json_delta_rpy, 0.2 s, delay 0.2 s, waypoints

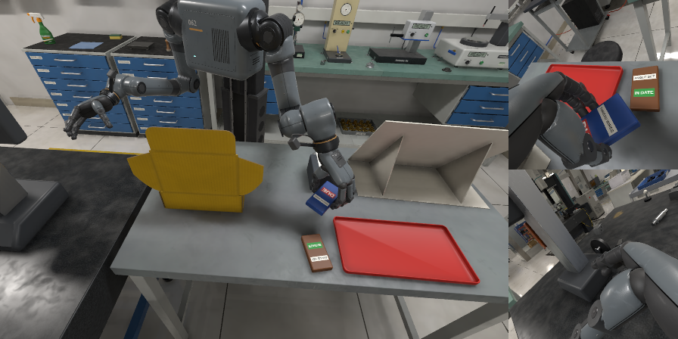R 539 -205 160, 62 68 -39, 74 -67 -1, 96, tips 17 -13 122, 29 104 124, 6 107 125, -18 107 122. L 389 554 106, 0 -9 -100, -27 -96 8, 48, tips 17 -14 124, 26 -79 124, 6 -79 124, -15 -79 121. Base. Camera 871 578 584, -67 -34 -66, -48 88 3

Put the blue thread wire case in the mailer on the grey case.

{"right": {"position": {"x": -0.4, "y": -0.7, "z": 0.5}, "thumb": {"thumb_x": 0.1, "thumb_y": -0.1, "thumb_z": 0.3}, "index": {"index_x": -0.3, "index_y": 2.0, "index_z": -0.1}, "ring": {"ring_x": -0.1, "ring_y": 0.2, "ring_z": 0.0}}, "left": {"position": {"x": -0.8, "y": -103.0, "z": 0.0}, "rotation": {"roll": -2.9, "pitch": 1.1, "yaw": -13.4}, "grip": 0.35, "thumb": {"thumb_x": 1.7, "thumb_y": -27.0, "thumb_z": -5.8}, "index": {"index_x": -0.9, "index_y": 16.0, "index_z": -2.8}, "middle": {"middle_x": 0.0, "middle_y": 9.0, "middle_z": -1.9}, "ring": {"ring_x": 0.1, "ring_y": 4.5, "ring_z": -0.6}}}
